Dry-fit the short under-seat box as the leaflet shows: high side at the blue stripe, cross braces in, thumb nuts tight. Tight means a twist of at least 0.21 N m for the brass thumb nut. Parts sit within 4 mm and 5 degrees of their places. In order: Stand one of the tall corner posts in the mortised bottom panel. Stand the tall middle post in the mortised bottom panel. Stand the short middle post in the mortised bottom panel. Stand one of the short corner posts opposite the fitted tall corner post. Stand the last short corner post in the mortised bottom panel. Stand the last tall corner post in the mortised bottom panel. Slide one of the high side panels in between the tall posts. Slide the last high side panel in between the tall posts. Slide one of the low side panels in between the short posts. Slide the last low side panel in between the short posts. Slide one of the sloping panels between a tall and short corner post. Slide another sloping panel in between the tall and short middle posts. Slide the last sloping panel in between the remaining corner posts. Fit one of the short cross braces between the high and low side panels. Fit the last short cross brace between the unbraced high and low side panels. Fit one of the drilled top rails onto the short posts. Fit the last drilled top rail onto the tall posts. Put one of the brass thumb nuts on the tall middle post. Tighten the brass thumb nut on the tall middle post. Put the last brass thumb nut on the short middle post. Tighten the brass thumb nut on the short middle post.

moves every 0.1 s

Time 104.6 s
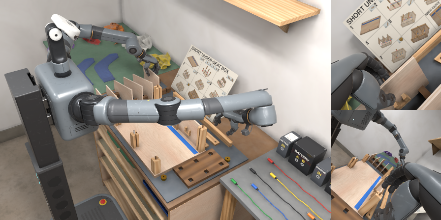C539 R561724503479595523436469570046t517516623i526578625m506578625r487540566e503678474 L482762669501600500409501459024t517474623i525433625m506433624r486433621e375687656

hold
Lm500504500r500504500
Lt500496500i500505500m500505500r500505500
Lt500497500i500505500
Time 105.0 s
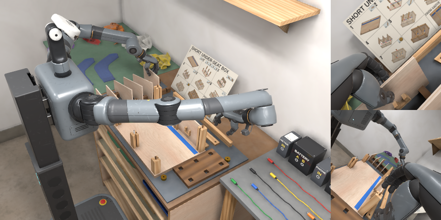C539 R561724503479595523436469570046t517516623i526578625m506578625r487540566e503678474 L482762669501600500409501459013t517468623i525439625m506439624r486438621e375687656

Lt500497500i500505500m500505500r500505500
Lt500497500i500505500m500505500r500505500
Lt500496500i500505500m500505500r500505500
Li499505500m500505500r500505500
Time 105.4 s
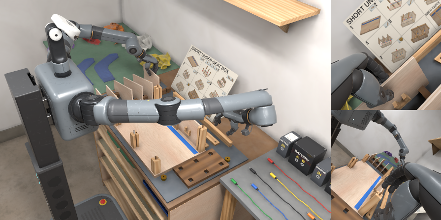C539 R561724503479595523436469570046t517516623i526578625m506578625r487540566e503678474 L482762669501600500409501459005t517465624i524444625m506444625r487444621e375687656

Lt500501500i500501500m500505500r500505500
Lt501494498i500505498m500501499r501506500
Lt502481493i499511495m500503498
Lt504469486i499517492m500505496
